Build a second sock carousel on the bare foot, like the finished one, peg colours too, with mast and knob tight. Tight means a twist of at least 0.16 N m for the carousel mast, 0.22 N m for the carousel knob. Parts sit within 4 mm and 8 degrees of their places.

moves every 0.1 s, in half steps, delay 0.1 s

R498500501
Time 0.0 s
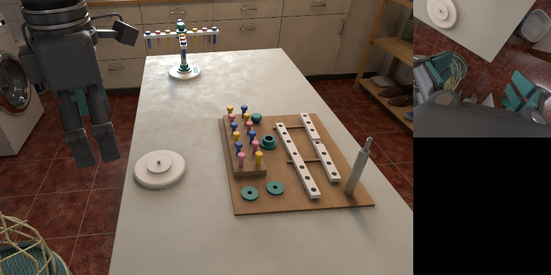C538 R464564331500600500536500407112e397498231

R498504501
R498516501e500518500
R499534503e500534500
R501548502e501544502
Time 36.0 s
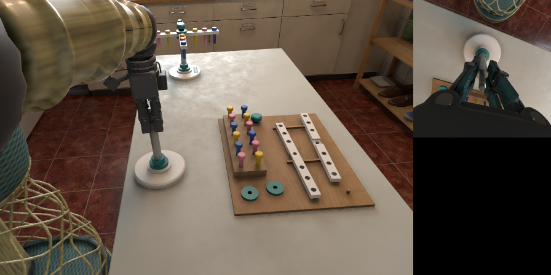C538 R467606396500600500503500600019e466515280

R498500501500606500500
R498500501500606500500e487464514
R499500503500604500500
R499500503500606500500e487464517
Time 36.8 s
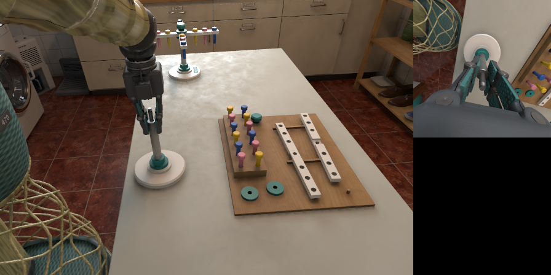C538 R467606396500600500600500503019e460501286

R499500503500606500500e478454526
R499500503500606500500
R499500503500606500500e474452531
R499500503500606500500
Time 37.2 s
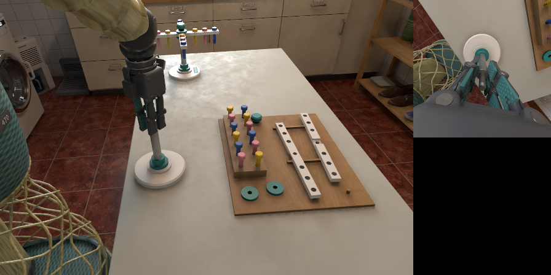C538 R467606396500600500564500423019e454488293

R499498503500606500500e469448539
R498498504500604500500
R499498503500604500500e461444548
R498498504500606500500e458446555
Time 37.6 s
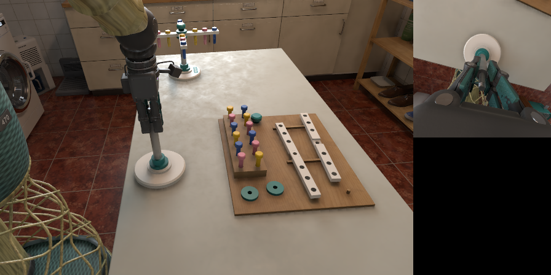C538 R467606396500600500500500400019e449480299

R498498504500606500500e455444558
R498498504500602500500e454446564
R498498504500592500500e456454560
R498500504500576500514
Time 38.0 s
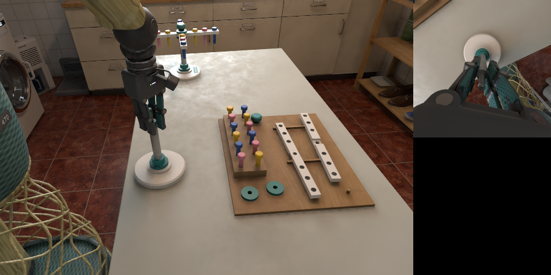C538 R467606396500600501424500435019e437465314

R499500503500544500500
R499498503
Re502502499
R499500498498494501500
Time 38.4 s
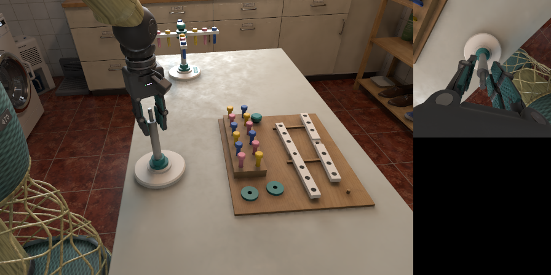C538 R467606397500600501413500451033e434462318

R498500501500468500500e517516478
R499500503500438500500e531530459
R502500499500416500500e542544445
R502502499500402500500e546552441
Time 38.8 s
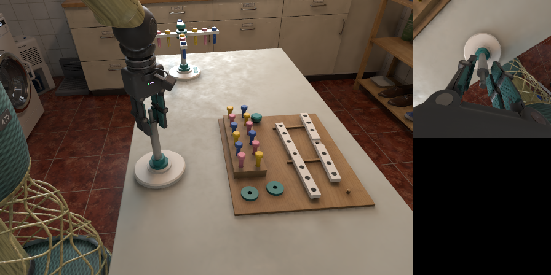C538 R467606397500600500440500420033e440469310

R500500500499398498500e545556442
R498500501499396498500
R498500501500394500500e541556451
R500500500500396500500e539556456
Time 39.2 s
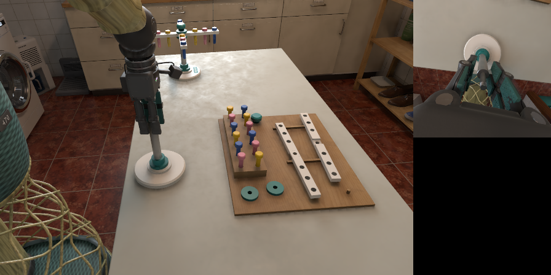C538 R466606397500600500514500401033e449480298

R502502499500396500500e535556461
R500502500498396501500e532552467
R499500503498396501500e530552471
R499500503500396500500
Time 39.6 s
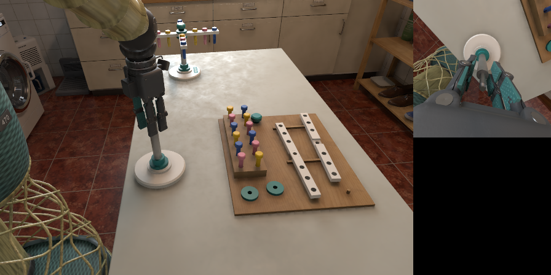C538 R467606397500600500581500441033e456492291

R498500501500396500500e523546475
R500500500500396500500e524548477
R500500500500396500500e522544478
R500500500500396500500e519542482
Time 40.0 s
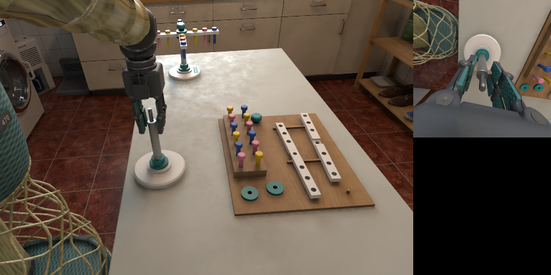C538 R467606397500600500599500517033e461502285

R498500501500396500500
R498502501500396500500e515540486
R500500500499396498500
R500500500500396500500e514538487
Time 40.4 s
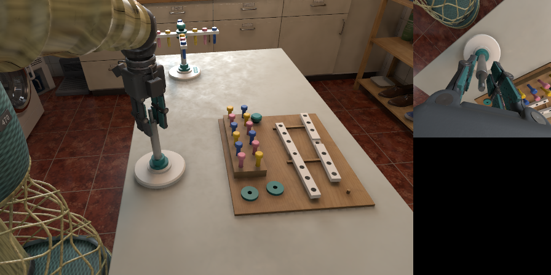C538 R467606397500600500557500582033e464510282

R500500500500394500500e515540486
R500502500500396500500e514536487
R499500503500394500500e512532493
R498500501499394498500e510532494
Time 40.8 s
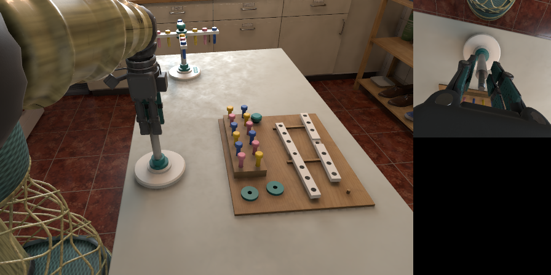C538 R467606397500600500491500600033e467516280

R500500500500394500500
R500500500500398500500e509530492
R500500500500408500500
R500500500500424500467e506522499
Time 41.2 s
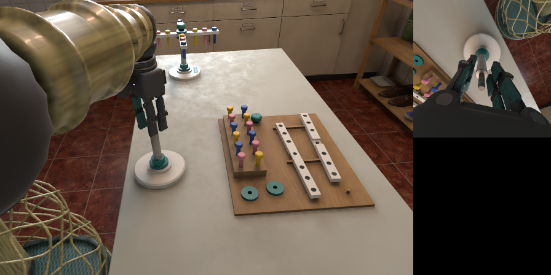C538 R467606397500600500419500558033e469524278

R498500501500456500500
hold
R499500503500498500500
hold
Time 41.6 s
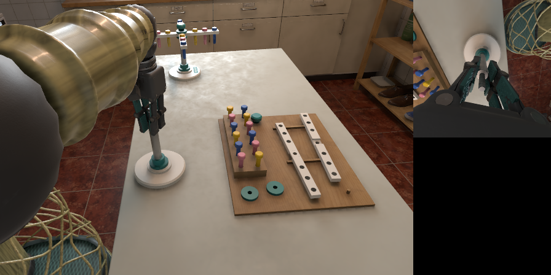C538 R467606396500600500409500541019e470526278

hold
R499500503500532500500e499494503
R499500503500566500500
R498500501500586500500e493476504
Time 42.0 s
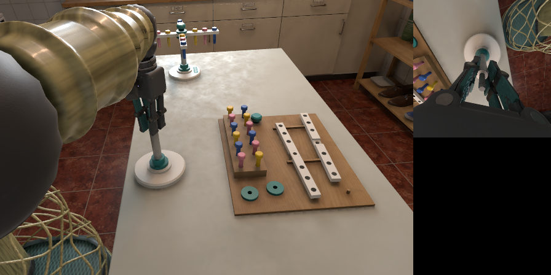C538 R467606396500600500416500555019e469525278

R500500500500598500500
R500500500500604500500e491472508
R500500500500606500500
R500500500500606500500e489470509
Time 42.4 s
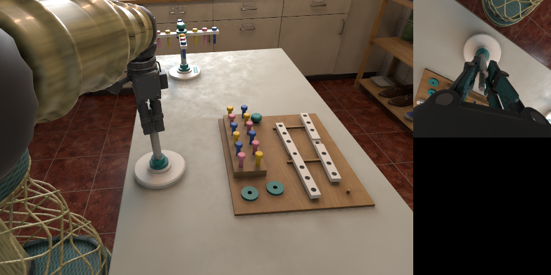C538 R467606396500600500475500597019e468520279

R501500502500606500500
R501500502500606500500e488466512
R500500500500606500500e488466512
R500500500500606500500e486464513
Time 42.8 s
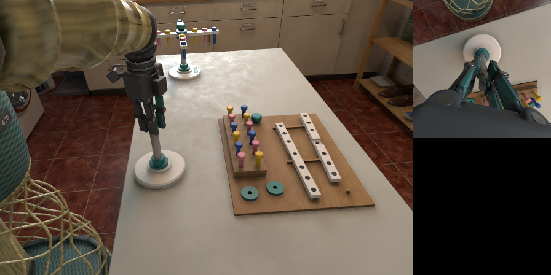C538 R467606396500600501560500580019e464511282

R499500503500606500500e487462517
R501498502500604500500e485462518
R500498500500606500500
R500498500500608500500e480456521
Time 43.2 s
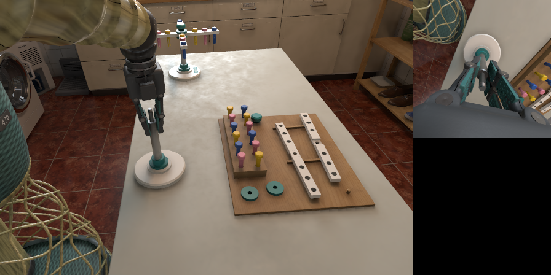C538 R467606396500600501598500522019e462504284

R501498502500606500500e481460523
R501498502500606500500e479456524
R499498503500606500500
R499498503500606500500e474450531
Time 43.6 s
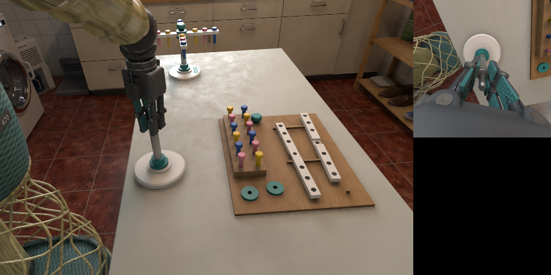C538 R467606396500600501583500445019e458495289

R501498502500606500500
R500498500500604500500e470450536
R498498501500606500500
R499498503498606501500e463446547
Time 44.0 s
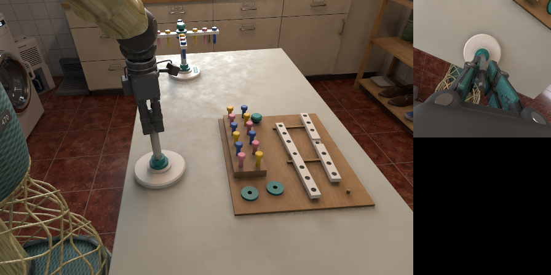C538 R467606396500600501517501402019e451484296

R499498503498604501500e462448550
R499498503500606500500e458444555
R498498501499604498500e453444562
R498498501497594499500
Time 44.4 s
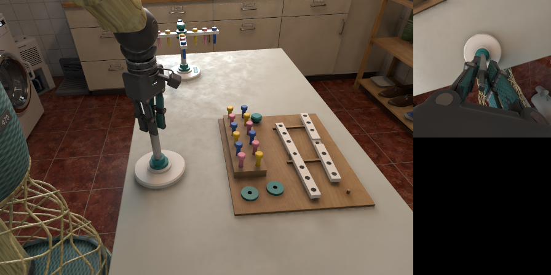C538 R467606396500600501434500425019e441469309

R499498503500578500514e461460553
R500498500500548500500
hold
hold
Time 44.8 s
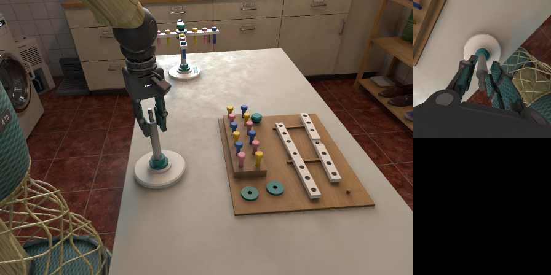C538 R467606396500600500411500455033e435464317

R499500503500496500500
R498500501500472500500
R500500500500440500500e530530460
R502500499500416500500e543546443
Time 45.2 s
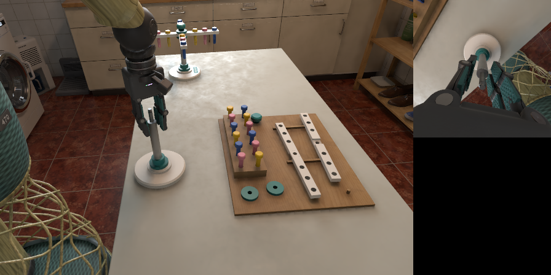C538 R467606397500600500418500442033e436465316

R502500499500402500500e548554440
R500500500500396500500e546556443
R498500501499394498500e543558447
R498502501499394498500
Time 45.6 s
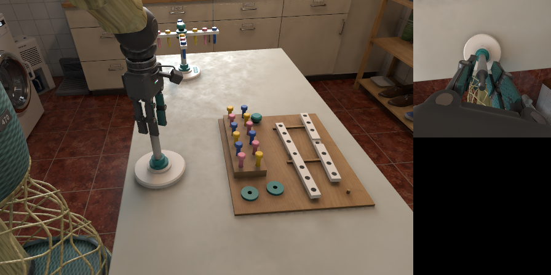C538 R467606396500600500489500401033e448479300

R500502500498396501500e537556460
R498500501498396501500
R500500500500394500500e530554464
R500500500500394500500e529554467
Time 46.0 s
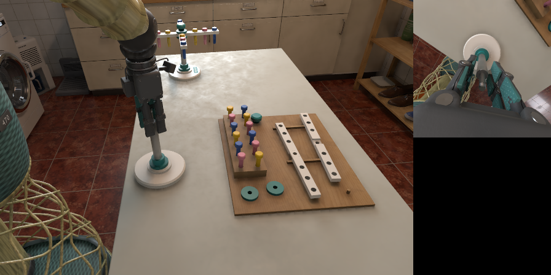C538 R467606396500600500556500417033e453487294

R500500500500394500500
R499500503500394500500e524546477
R499500503500394500500e525548479
R500502500500396500500e521544481
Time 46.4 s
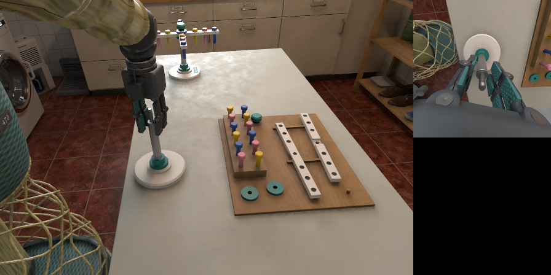C538 R467606397500600500600500493033e460501286

R500502500500396500500e518542483
R498500501499394498500e517540485
R498500501499394498500
R500500500500394500500e514538485
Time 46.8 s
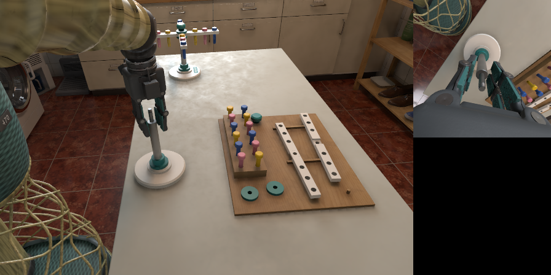C538 R467606396500600500574500567033e464509283

R500500500500396500500e515542486
R500500500500396500500
R500500500498394501500e512532493
R498500501499396498500e512536493
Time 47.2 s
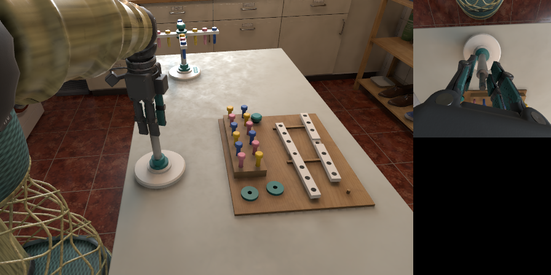C538 R467606396500600500503500600033e467517280

R500500500500396500500
R500500500500396500500e509530495
R499500503500398500500e510534494
R498502501500408500500
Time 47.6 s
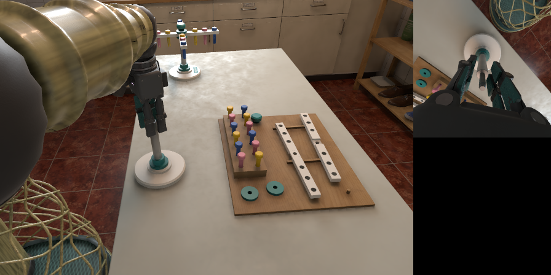C538 R467606396500600500439500579033e468522279

R500500500500420500467e505518497
R500500500500450500500
R500500500500480500500
hold
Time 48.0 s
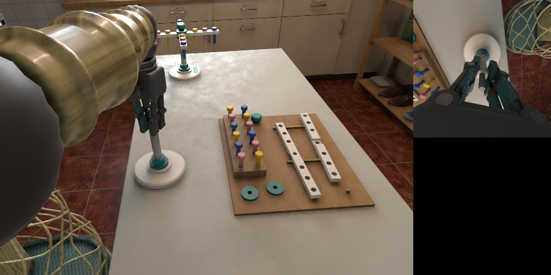C538 R467606396500600500409500541019e470526278

hold
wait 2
R500500500500532500500e499496503
R500500500500566500500
R500500500500584500500e493478504
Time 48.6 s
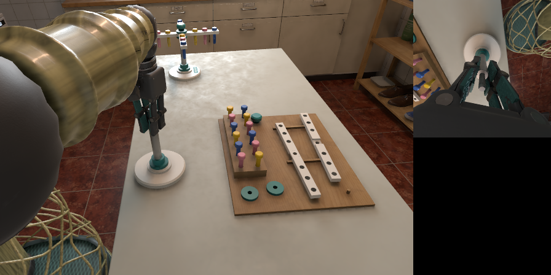C538 R467606396500600500413500549019e470526278

R500500500500594500500e492476507
R500500500500600500500e492474509
R501500502500602500500
R500500500500604500500e490470510
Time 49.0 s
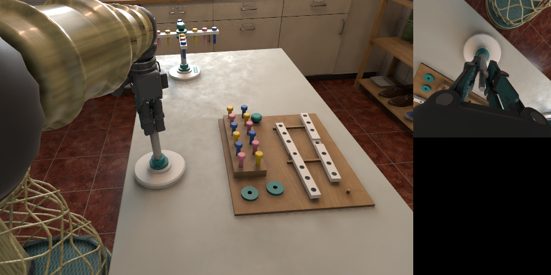C538 R467606396500600501464499593019e468521279

R500500500500604500500
R500500500500606500500e489468513
R501500502500604500500
R501500502500606500500e489466513
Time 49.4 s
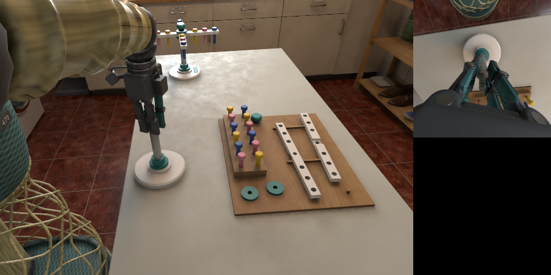C538 R467606396500600501550499586019e465511282

R500500500500606500500
R500500500500606500500e484462516
R501498502498606501500
R501498502500604500500e483460519
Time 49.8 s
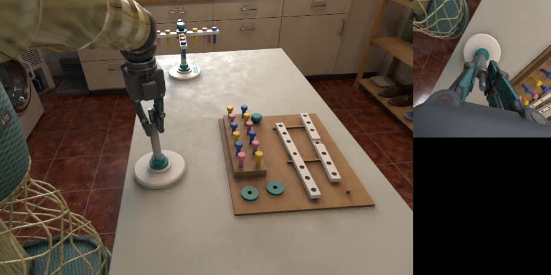C538 R467606396500600501595500533019e462505284

R500498500500606500500
R500498500500606500500e480456521
R499498503500604500500
R501498502500606500500e475454528
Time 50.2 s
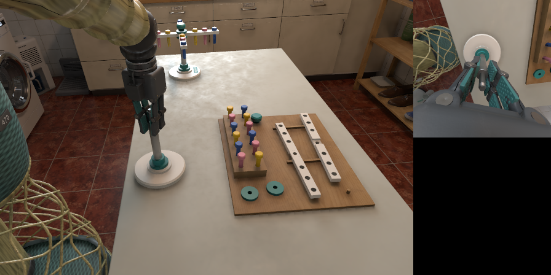C538 R467606396500600500584500446019e457493290

R501498502500606500500
R501498502500606500500e470448536
R499498503499606498500e469448539
R499498503499606498500
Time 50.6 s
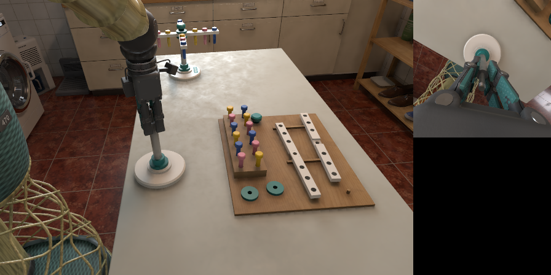C538 R467607396500600501529501404019e452486295

R500498500500606500500e461444548
R498498501500606500500
R499498503498604501500e457446557
R499498503498594501500
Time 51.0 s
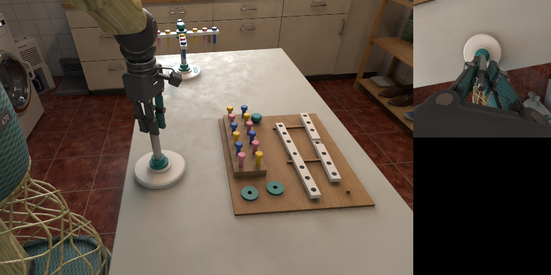C538 R467607396500600501443500418019e442471308

R499498503500580500514e464460549
R498498501500550500500
R500498500500518500500
hold
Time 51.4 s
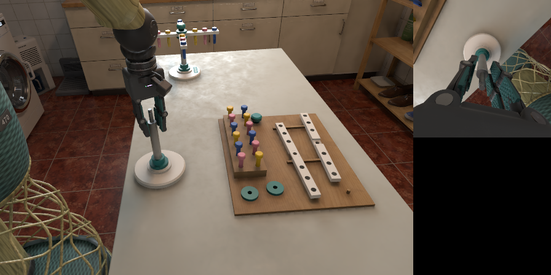C538 R467606397500600500411500454033e437465315

hold
R498500501499474498500
R498500501499444498500e527528466
R500500500500418500500
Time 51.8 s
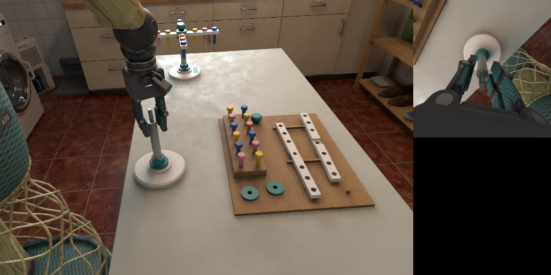C538 R467606397500600500418500443033e439468312

R503502498500402500500e546554441
R502500499500398500500e546558443
R498500501498396501500e543558450
R500500500498394501500e538556455
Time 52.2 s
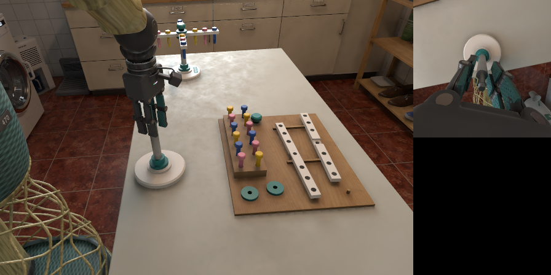C538 R467606396500600500478500403033e449480299

R500500500500396500500e534554459
R500500500500394500500e532552463
R498502501500394500500e530552469
R499502503500396500500e528550472
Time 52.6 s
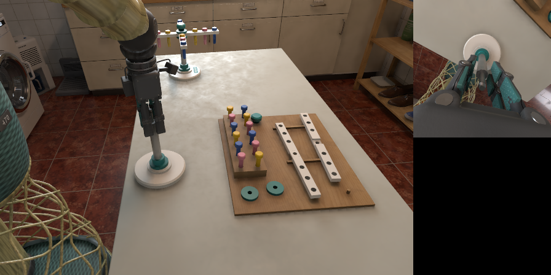C538 R467606396500600500546500411033e454489293

R501500502500396500500
R500500500500394500500e521544476
R498500501499394498500e522546478
R500502500499396498500
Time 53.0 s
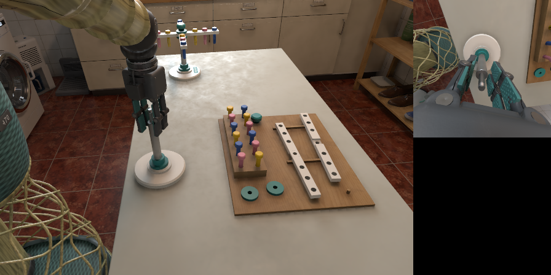C538 R467606396500600500598500482033e461502286

R500500500500396500500e518542483
R498500501500394500500
R500500500500394500500e515540486
R500500500500394500500e515542486
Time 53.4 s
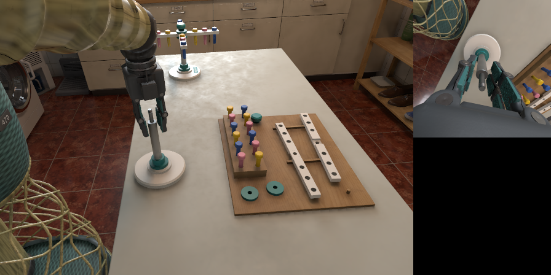C538 R467606396500600500587500549033e463508283

R500500500498394501500e515538489
R498500501500394500500
R499500503500394500500e511532491
R500500500499396498500e512536493
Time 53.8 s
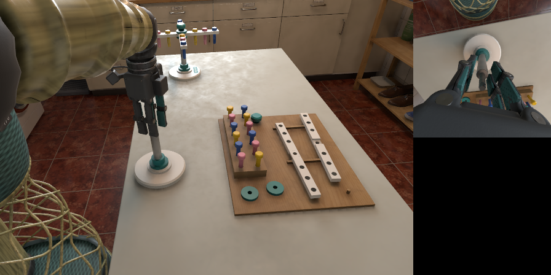C538 R467606396500600500515500599033e467518280

R500502500500400500500
R500500500500400500500e508528491
R498500501500400500500
R498500501500406500500e508526498
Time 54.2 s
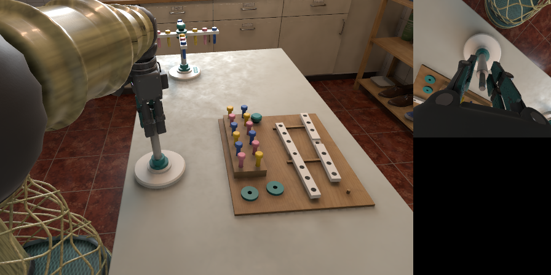C538 R467606396500600500450500586033e468523279

R500500500499416498467
R500500500500444500500e505520497
R498500501500476500500
hold
